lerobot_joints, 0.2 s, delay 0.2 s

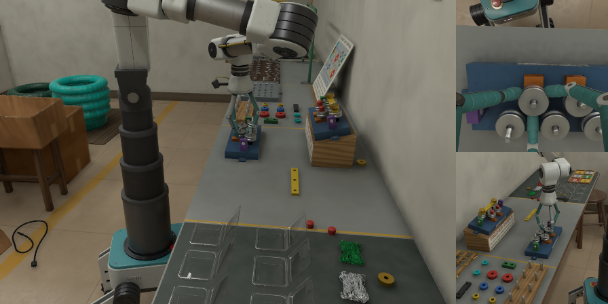R joints 80 24 -113 132 62 -77 68, 343 20 57, 2 1 -100, 71 71 2, 33, tips 0 -21 199, 21 12 199, -19 12 199. Torso joints 396. Base. Camera 102 -1157 544, 15 89 -42, 99 -16 0
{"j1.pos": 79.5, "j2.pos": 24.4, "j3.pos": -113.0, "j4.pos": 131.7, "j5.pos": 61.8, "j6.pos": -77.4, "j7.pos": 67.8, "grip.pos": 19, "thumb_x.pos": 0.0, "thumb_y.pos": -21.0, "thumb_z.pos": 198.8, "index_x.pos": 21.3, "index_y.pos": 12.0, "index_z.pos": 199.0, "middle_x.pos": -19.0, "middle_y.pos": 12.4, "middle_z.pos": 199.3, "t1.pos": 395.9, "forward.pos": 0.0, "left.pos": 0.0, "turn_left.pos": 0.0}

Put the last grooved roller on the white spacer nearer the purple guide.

{"j1.pos": 80.7, "j2.pos": 24.9, "j3.pos": -111.9, "j4.pos": 132.9, "j5.pos": 63.5, "j6.pos": -78.2, "j7.pos": 67.9, "grip.pos": 20, "thumb_x.pos": 0.0, "thumb_y.pos": -22.6, "thumb_z.pos": 199.0, "index_x.pos": 22.9, "index_y.pos": 13.0, "index_z.pos": 199.2, "middle_x.pos": -20.4, "middle_y.pos": 13.5, "middle_z.pos": 199.4, "t1.pos": 395.7, "forward.pos": 0.1, "left.pos": -0.2, "turn_left.pos": 0.0}
